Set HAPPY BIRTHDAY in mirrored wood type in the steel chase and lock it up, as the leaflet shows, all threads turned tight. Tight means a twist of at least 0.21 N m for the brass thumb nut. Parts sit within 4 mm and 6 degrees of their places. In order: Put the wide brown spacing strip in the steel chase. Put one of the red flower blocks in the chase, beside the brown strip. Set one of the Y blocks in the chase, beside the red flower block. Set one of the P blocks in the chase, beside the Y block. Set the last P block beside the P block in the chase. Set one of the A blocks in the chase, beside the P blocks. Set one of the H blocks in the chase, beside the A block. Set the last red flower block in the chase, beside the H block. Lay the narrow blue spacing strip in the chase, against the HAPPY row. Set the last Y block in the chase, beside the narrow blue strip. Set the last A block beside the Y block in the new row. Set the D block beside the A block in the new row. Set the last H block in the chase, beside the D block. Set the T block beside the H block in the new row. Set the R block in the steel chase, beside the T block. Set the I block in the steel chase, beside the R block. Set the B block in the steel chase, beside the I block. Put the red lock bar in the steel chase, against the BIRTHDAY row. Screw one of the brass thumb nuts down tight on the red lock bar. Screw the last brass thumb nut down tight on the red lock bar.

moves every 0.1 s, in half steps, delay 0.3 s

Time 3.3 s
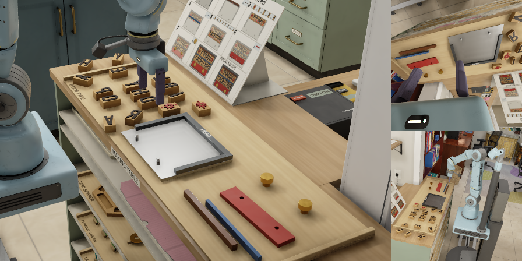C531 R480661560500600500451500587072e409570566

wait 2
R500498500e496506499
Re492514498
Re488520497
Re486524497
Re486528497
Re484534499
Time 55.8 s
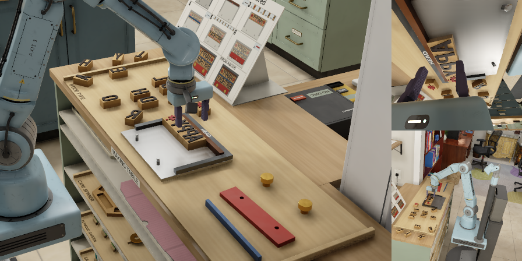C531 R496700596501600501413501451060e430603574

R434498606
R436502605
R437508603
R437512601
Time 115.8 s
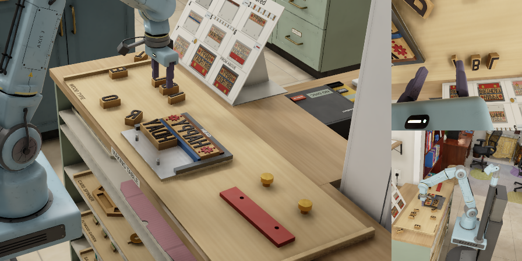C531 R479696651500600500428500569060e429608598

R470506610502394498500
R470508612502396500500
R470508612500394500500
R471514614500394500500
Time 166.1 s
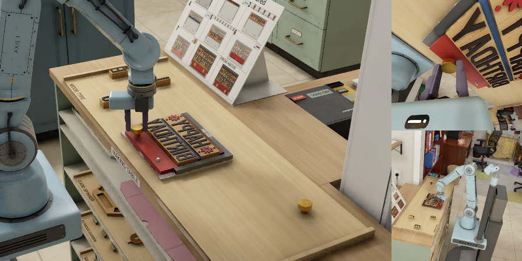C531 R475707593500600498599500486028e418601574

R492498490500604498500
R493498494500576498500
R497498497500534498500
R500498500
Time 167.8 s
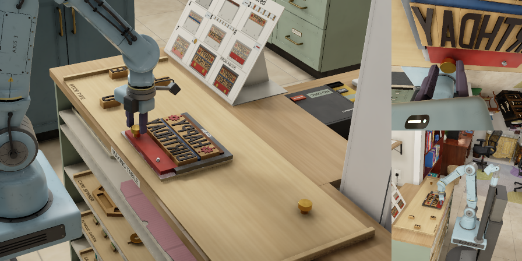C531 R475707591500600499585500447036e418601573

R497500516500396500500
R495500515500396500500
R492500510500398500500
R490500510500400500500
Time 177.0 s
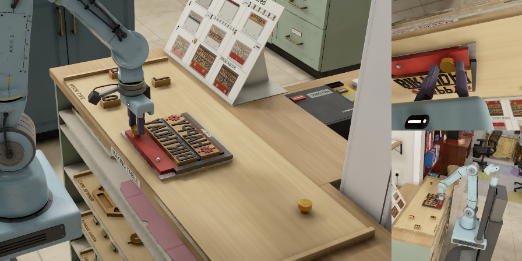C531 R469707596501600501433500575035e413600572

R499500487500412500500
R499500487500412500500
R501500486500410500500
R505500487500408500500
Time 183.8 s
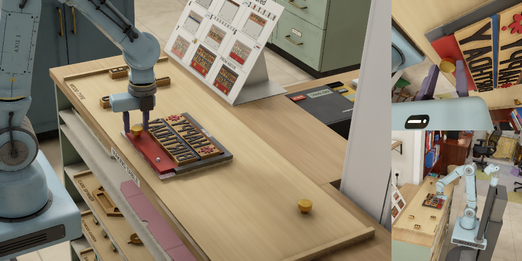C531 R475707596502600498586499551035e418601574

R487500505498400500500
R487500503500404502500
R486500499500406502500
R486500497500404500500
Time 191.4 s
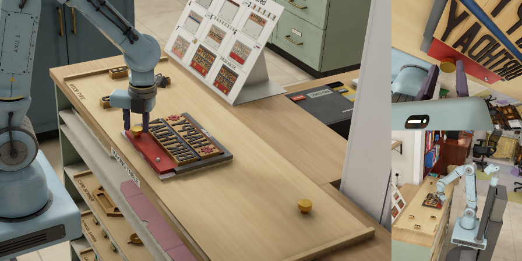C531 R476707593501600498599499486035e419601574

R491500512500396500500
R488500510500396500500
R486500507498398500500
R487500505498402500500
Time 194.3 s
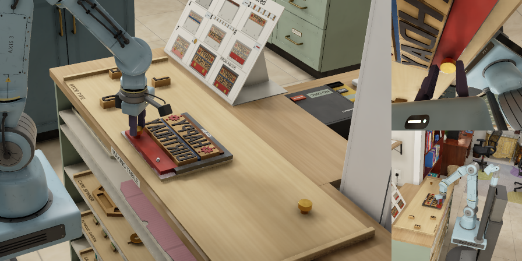C531 R471708589499600501465500406035e415600571

hold
hold
R498500498500512500500
R494500501500550500500
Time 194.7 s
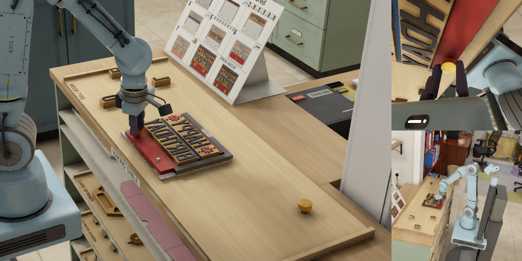C531 R471708590499600501466500406028e415600571

R491500504500582500500
R492500507500592500500
R492500508500594500500
R494500509500592500500
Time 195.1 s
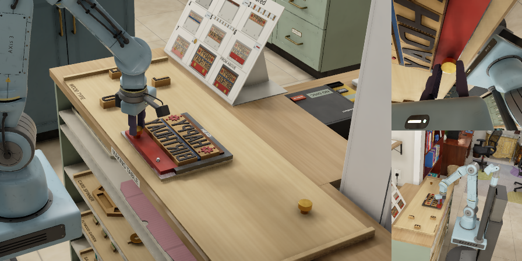C531 R470708590499600501444500417028e414600571

R496500509500590500500
R498500510500590500500
R500500510500592500500
R502500511500592500500
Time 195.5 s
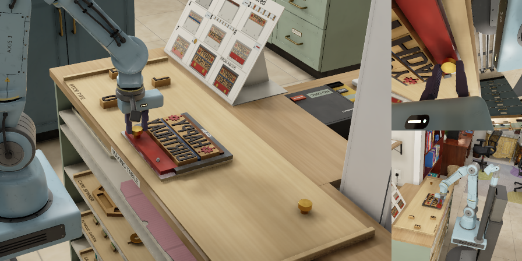C531 R468708592500600501404500474028e413600571

R504500511500592498500
R506500510500592498500
R507500508500590498500
R509500506500590498500
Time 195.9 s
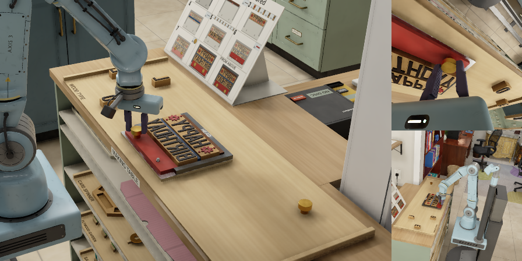C531 R469708595501600501409500542028e413600572

R511500506500592498500
R511500505500594500500
R512500503500594500500
R512500501500596500500
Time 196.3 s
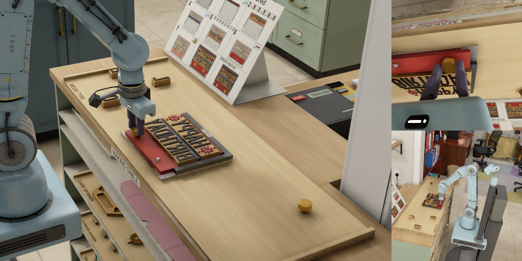C531 R470708596502600501458500591028e415601573

R513500499500598500500
R511500496500598500500
R510500494500598498500
R510500492500600498500
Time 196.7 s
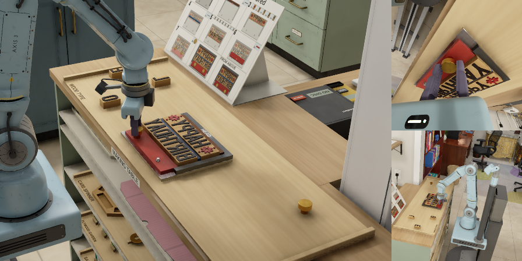C531 R473708597502600499529500596028e417601574

R508500490500602500500
R506500489500606500500
R503500488500608498500
R501500486500606498500
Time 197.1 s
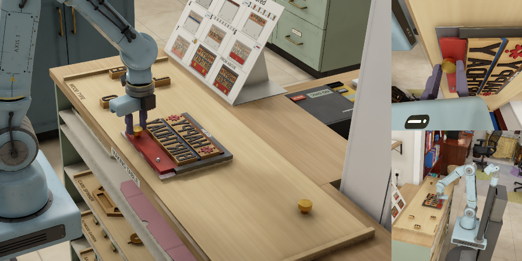C531 R475708595501600498586500550028e419601575

R497500487502606498500
R494502489502608500500
R492502488500608500500
R492502490500606500500
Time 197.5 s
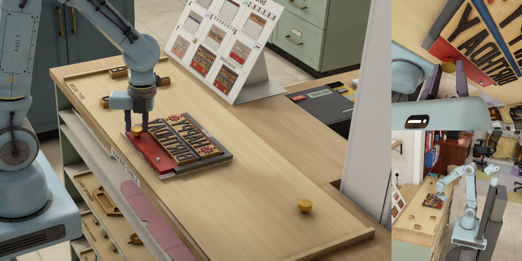C531 R475708593500600498597499474029e418601575

R493502494500572500500
hold
hold
hold
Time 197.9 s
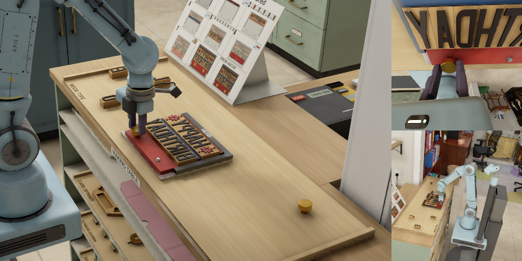C531 R474708590499600499552500414029e417601574

R500500500500502500512
hold
hold
hold
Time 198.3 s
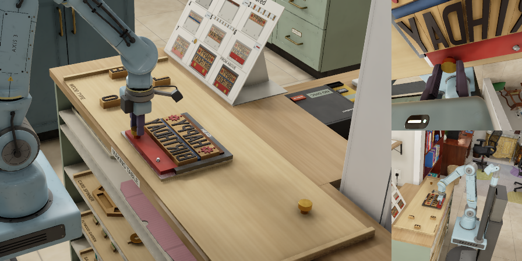C531 R474708590499600499547500412028e417601574

R500498500
R500490498
R503478497
R510464494500496500500
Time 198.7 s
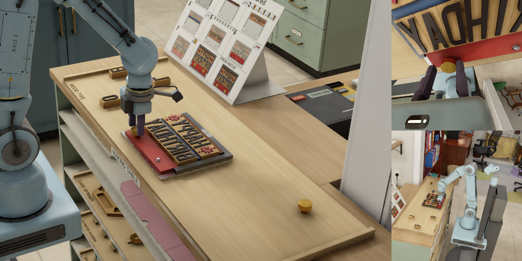C531 R474708590499600499547500412040e417601574

R523460487500484500500
R545468471500460500500
R564476459500442500500
R571482454502434500500
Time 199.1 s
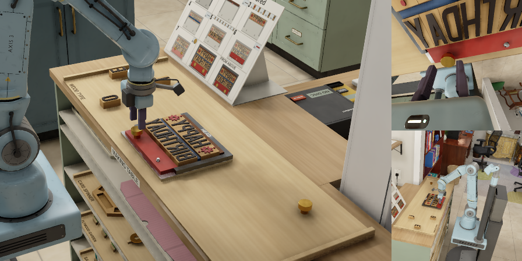C531 R475702589499600499549500413040e415600572

R571488456502430500500e550510497
R571492456500428500500
R571494454500426500500
R571496456500424500500
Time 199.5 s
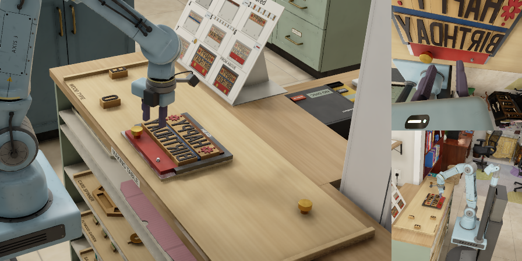C531 R491696579499600500586501448040e423602572

R574498453500422500500
R576498453500420500500
R576498453500420500500
R576500451502418500500
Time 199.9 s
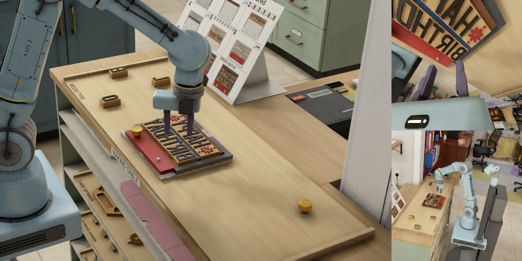C531 R505695570499600499600501496040e432605571

R576502451502418500500
R580502450500416498500
R580504450500416498500
R581506448500414500500
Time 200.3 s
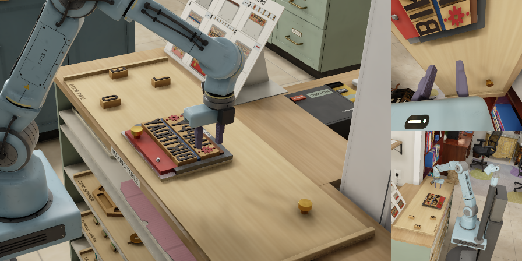C531 R524695558499600500579501562040e450612565

R583508448500414500500
R585510449500414498500e565564445
R583514448500416498500e564570442
R579516450500422500500
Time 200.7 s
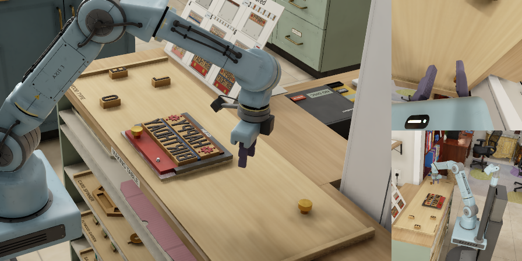C531 R542696546499600500525501597040e465623555

R571520456500432500500
R561528462500444498500
R543530472500462498500
R521528490
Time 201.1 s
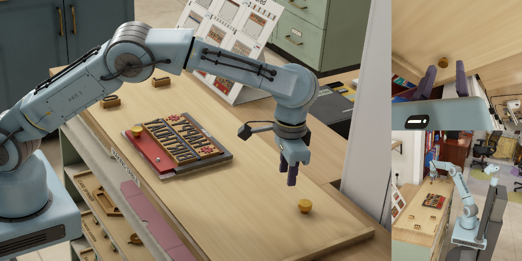C531 R559699535499600499467500594040e479640545

R506520499
R502510502500500500500
hold
hold
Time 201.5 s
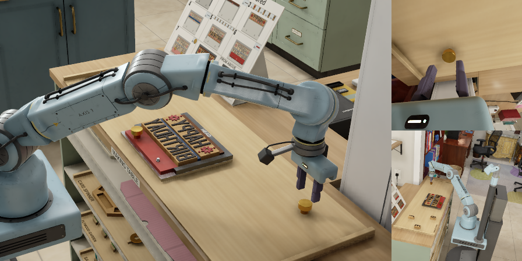C531 R565705532500600500451500587040e484648543

hold
R498512500
R498524500
R498526498
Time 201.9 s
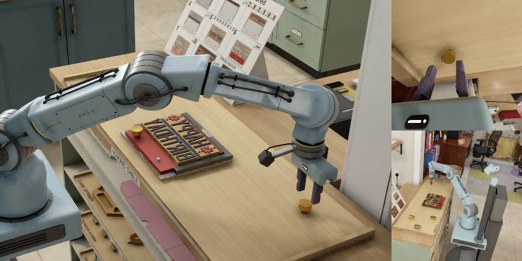C531 R565706532500600500451500587040e485649543

R500518500
R500514500
R500510498
R500508498
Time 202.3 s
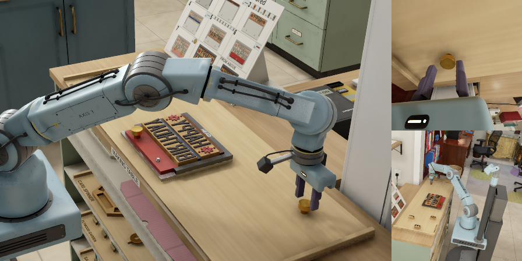C531 R565710532500600500451500587040e485649542

R500506498
hold
hold
hold
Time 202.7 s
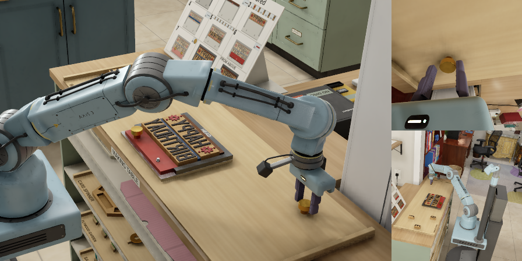C531 R565712532500600500451500587040e485650542

R500500500500500500460
hold
hold
hold
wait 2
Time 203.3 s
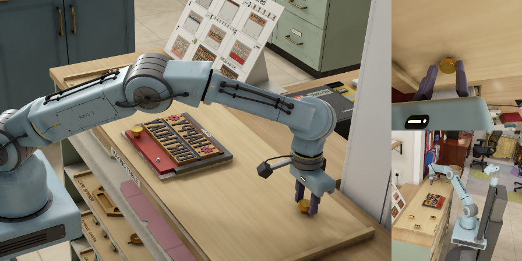C531 R565712531500600500451500587030e485650542

R500486500
R500462500
R482446508500488498500
R450446522500470500500
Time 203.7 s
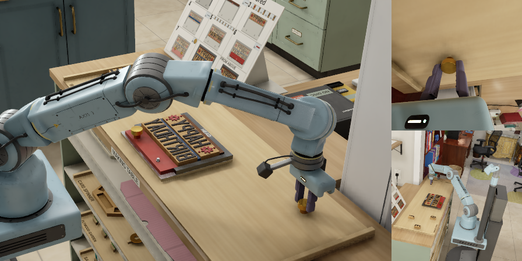C531 R565712531500600500451500587028e485650542

R426450529500454500500
R415466535500444500500
R406476539500436500500
R397482543500428500500
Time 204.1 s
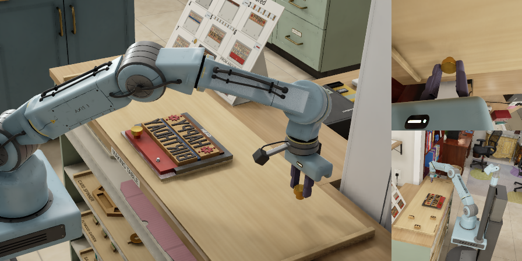C531 R558701534500600500439500579028e475636543

R388484545500420500500e406430498
R384490546500416502500
R384494546500416502500
R383496548502416500500
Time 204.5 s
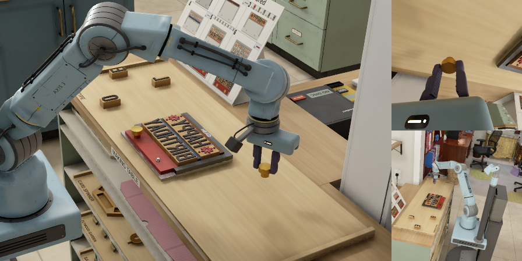C531 R536697543501600500407501538028e455619543

R383500548502416500500
R386506545500420500500
R390510544500424502500
R406516539500438502500
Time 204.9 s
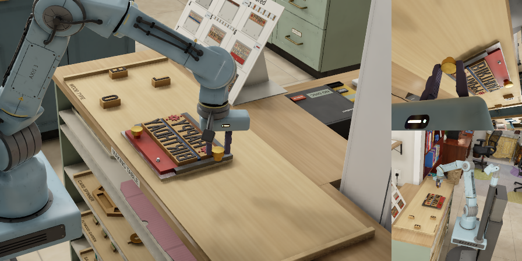C531 R510696554501600500403501474028e434607548

R428524531502452500500
R457526519502472500500
R484524507
R500518502
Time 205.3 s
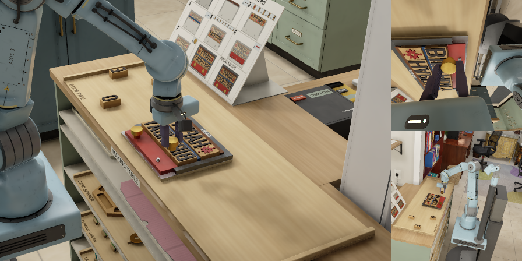C531 R488699563501600499430500429028e419602558

hold
R500502500
hold
hold
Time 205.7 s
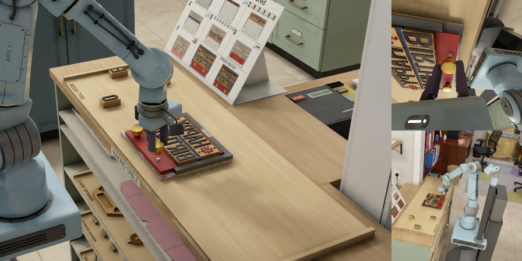C531 R484704564501600500436500424028e420602557

R500506498502500500500
R503512497502500502500
R503512497502500502500
R500510500
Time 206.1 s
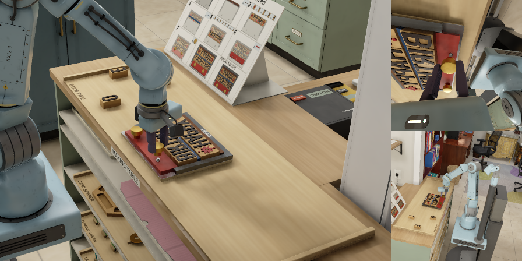C531 R484704564501600500435501424028e421602557

R500510500
R500510500500506500500
R497506503500542500500
R494506507500580500500
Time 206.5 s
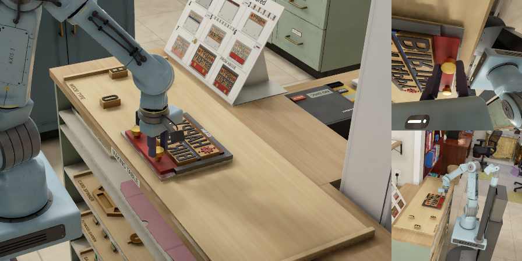C531 R484707564500600501436500424028e423603555

R494506509500596500500
R495506511500600500500
R497506512500600500500
R500506510500598500500
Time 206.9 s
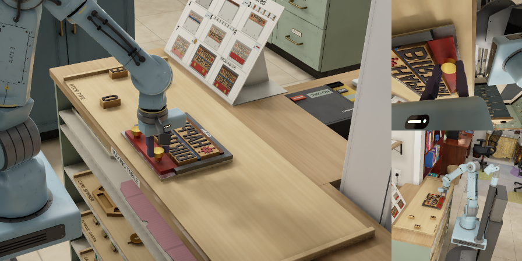C531 R483707565500600501407501464028e422602558

R502506511500596500500
R504504509500596500500
R506504510500598500500
R508504508500598500500
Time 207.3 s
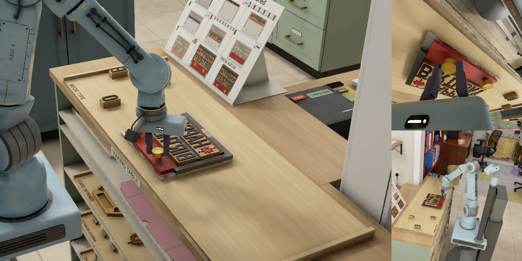C531 R483707568501600501407501536028e422602561

R511504506500598500500
R511504505500596500500
R512502503500596500500e513502497
R512502501500596500500
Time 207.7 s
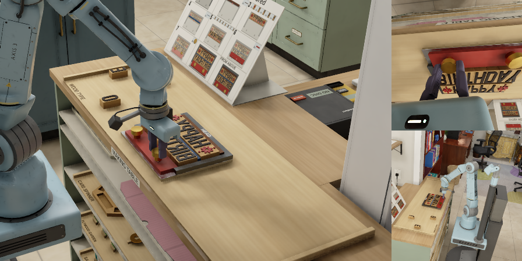C531 R485707570501600500455500589028e423602562

R513502497500598500500
R513502495500602500500
R512502492500604500500
R510500492500604500500
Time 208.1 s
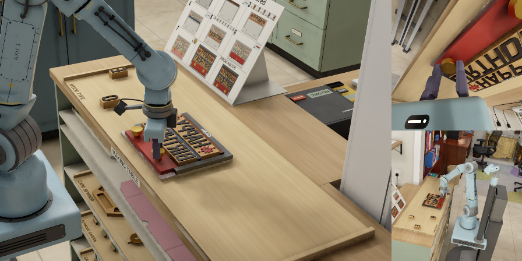C531 R487707570501600500526500597028e426602562

R508500490500604500500
R507500487500606500500
R505500487500604500500
R501500486500604500500
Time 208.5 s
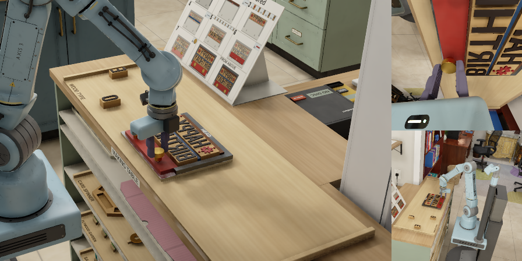C531 R490707569501600499587500549028e427603564

R499498485500604500500
R497500487500604500500
R494500489500604500500e495500497
R492500488500604500500
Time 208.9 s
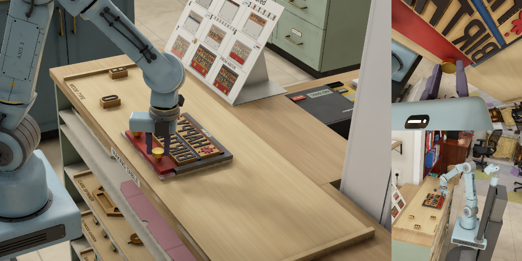C531 R490707566500600499596500472028e428603565

R490500492500602500500
R489500494500602500500
R491500496500578500500
R497500497500534500500
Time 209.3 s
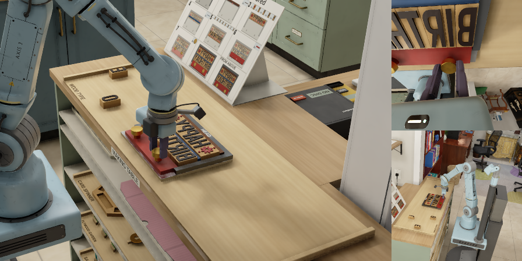C531 R488707564499600500547500412028e427603565

hold
R500498498500500500500
R500498498500500500510
R500500498500500500507
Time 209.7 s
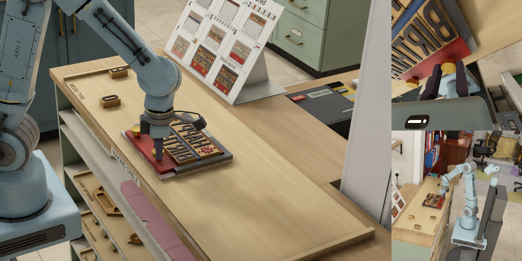C531 R487707563499600500514500401028e426603566

R500500500
hold
R500500502500498500500
R504500501500472500500
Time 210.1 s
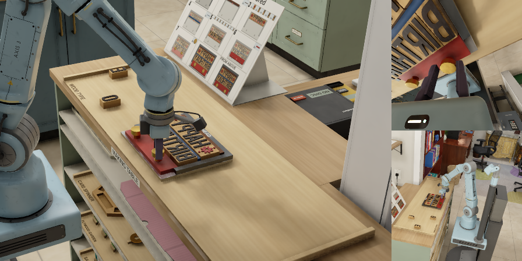C531 R487707563499600500514500401035e426603566

R510498500500432500500
R514498503500406500500
R513500507500398500500
R510500510500396500500
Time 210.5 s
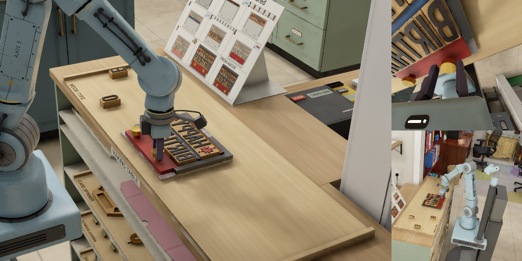C531 R488707563499600500538500407036e427603566

R508500512500394500500
R505500513500392500500
R503500515500394500500
R499500516500396500500
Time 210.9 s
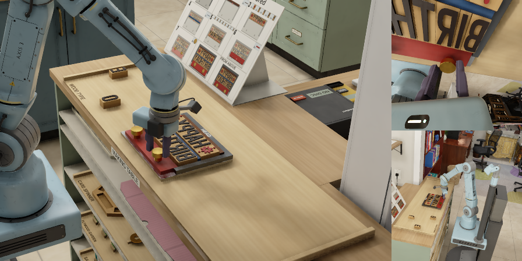C531 R490707565500600499593500462036e428603565

R495500515500396500500e496498489
R493500513500396500500
R492500510500398500500
R489500512500396500500
